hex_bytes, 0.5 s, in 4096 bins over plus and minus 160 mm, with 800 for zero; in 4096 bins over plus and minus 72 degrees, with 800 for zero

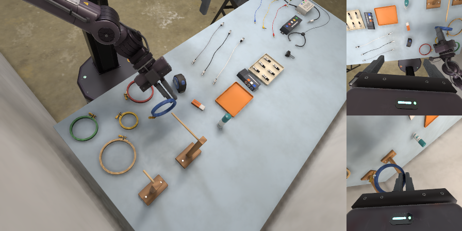R 73 537 311, 68 52 -52, 73 -54 43, 6. L 176 319 487, 0 100 0, -84 0 -54, 110. Camera 725, 13 90 42, 99 -14 0

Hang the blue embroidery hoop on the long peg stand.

6978A6ACC7CD7FF7D8FFF803801803800800800000
